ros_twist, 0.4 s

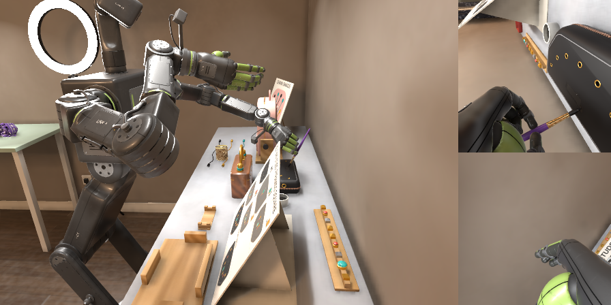R 412 -19 508, 45 89 -2, 82 -43 -38, 96, tips 15 -12 123, 21 106 124, 4 106 125, -13 107 122, -28 104 102. L 564 349 119, 82 3 -57, -6 100 -3, 0, tips 17 -35 106, 19 -54 108, 7 -45 63, -10 -43 56, -22 -42 51. Base. Camera 557 -863 577, -21 91 -35, 98 21 -5

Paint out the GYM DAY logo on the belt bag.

right_twist: {linear: {x: 0.000, y: 0.000, z: 0.000}, angular: {x: 0.00, y: 0.00, z: 0.00}}
right_gripper: {position: 0.096}
right_thumb: {thumb_x: 0.000, thumb_y: 0.000, thumb_z: 0.000}
right_index: {index_x: 0.000, index_y: 0.000, index_z: 0.000}
right_middle: {middle_x: 0.000, middle_y: 0.000, middle_z: 0.000}
right_ring: {ring_x: 0.000, ring_y: 0.000, ring_z: 0.000}
right_little: {little_x: 0.000, little_y: 0.000, little_z: 0.000}
left_twist: {linear: {x: 0.000, y: 0.000, z: 0.000}, angular: {x: 0.00, y: 0.00, z: 0.00}}
left_gripper: {position: 0.000}
left_thumb: {thumb_x: 0.000, thumb_y: 0.000, thumb_z: 0.000}
left_index: {index_x: 0.000, index_y: 0.000, index_z: 0.000}
left_middle: {middle_x: 0.000, middle_y: 0.000, middle_z: 0.000}
left_ring: {ring_x: 0.000, ring_y: 0.000, ring_z: 0.000}
left_little: {little_x: 0.000, little_y: 0.000, little_z: 0.000}
cmd_vel: {linear: {x: 0.000, y: 0.000}, angular: {z: 0.000}}
